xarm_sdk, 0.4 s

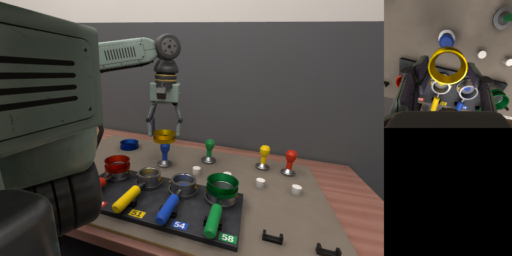R 651 34 147, 1 0 -100, 27 -96 0, 69. Base. Camera 78 -225 336, 92 27 -27, 30 -95 6
arm.set_servo_cartesian([650.8, 33.9, 147.0, 180.0, -0.7, 15.8])
arm.set_gripper_position(489)
base.move(0.0, 0.0, 0.0)

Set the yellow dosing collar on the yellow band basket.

arm.set_servo_cartesian([558.2, 27.2, 134.1, 180.0, 0.0, 15.8])
arm.set_gripper_position(464)
base.move(-0.2, 0.0, 0.0)
